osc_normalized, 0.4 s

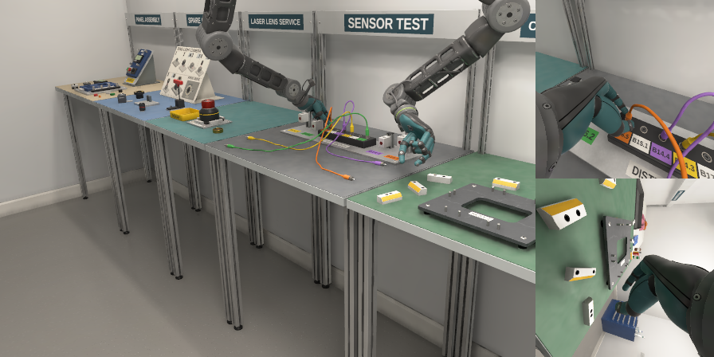R 0 -248 97, -79 17 -59, -22 -98 0, 15, tips 15 26 124, 15 68 125, 7 43 74, -10 40 66. L 488 157 62, 12 -58 -80, -98 -20 0, 7, tips 17 -31 124, 16 -62 125, 6 -44 63, -11 -42 56. Base. Camera -1339 -510 539, 84 43 -34, 44 -90 -6

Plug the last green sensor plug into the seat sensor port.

[0.000, 0.000, 0.000, 0.000, 0.000, 0.000, 0.68, 0.000, 0.000, 0.000, 0.000, 0.000, 0.000, 0.000, 0.000, 0.000, 0.000, 0.000, 0.000, -0.091, 0.198, 0.189, 0.173, 0.034, -0.049, 0.70, -0.008, -0.007, 0.006, -0.006, -0.002, 0.000, 0.000, 0.009, 0.038, 0.002, 0.010, 0.048, 0.000, 0.000, 0.000]
